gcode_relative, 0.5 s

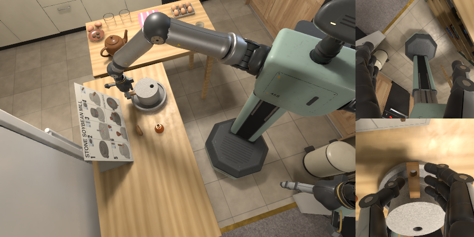R 294 -759 105, -6 -3 -100, -68 -73 6, 33, tips 0 -26 145, 23 24 147, 0 24 147, -23 25 146. L 465 136 420, 0 0 -100, 0 -100 0, 126, tips 0 76 145, 23 -74 147, 0 -74 147, -23 -74 147. Base. Camera 663 -187 1065, -34 -22 -91, -48 88 -4

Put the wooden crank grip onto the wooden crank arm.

T1 G91 G1 X27.4 Y32.3 Z61.6 A5.5 B-4.1 C2.9 S32.9
T2 G91 G1 X-0.2 Y0.6 Z0.0
